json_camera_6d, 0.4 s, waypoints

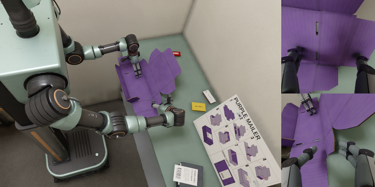R 111 50 1242, -29 -28 92, 96 -5 29, 53, tips 0 -36 146, 12 34 146, -12 34 146. L -41 -172 1393, 3 47 88, -37 -81 45, 126, tips 0 76 145, 12 -74 147, -12 -74 147. Base. Camera 1136, 10 -50 -86
{"right": {"position": [0.111, 0.050, 1.242], "rotation": [0.035, -0.959, -0.280, 0.957, -0.048, 0.285], "gripper": 0.053, "thumb": [0.000, -0.036, 0.146], "index": [0.012, 0.034, 0.146], "middle": [-0.012, 0.034, 0.146]}, "left": {"position": [-0.041, -0.172, 1.393], "rotation": [-0.927, 0.343, -0.150, -0.373, -0.814, 0.445], "gripper": 0.126, "thumb": [0.000, 0.076, 0.145], "index": [0.012, -0.074, 0.147], "middle": [-0.012, -0.074, 0.147]}, "base": [0.000, 0.000, 0.000]}

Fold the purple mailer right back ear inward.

{"right": {"position": [0.075, 0.062, 1.255], "rotation": [0.043, -0.945, -0.325, 0.956, -0.056, 0.290], "gripper": 0.053, "thumb": [0.000, -0.036, 0.146], "index": [0.012, 0.034, 0.146], "middle": [-0.012, 0.034, 0.146]}, "left": {"position": [-0.054, -0.160, 1.411], "rotation": [-0.931, 0.325, -0.167, -0.366, -0.827, 0.428], "gripper": 0.119, "thumb": [0.000, 0.057, 0.150], "index": [0.012, -0.039, 0.153], "middle": [-0.012, -0.074, 0.147]}, "base": [0.000, 0.000, 0.000]}
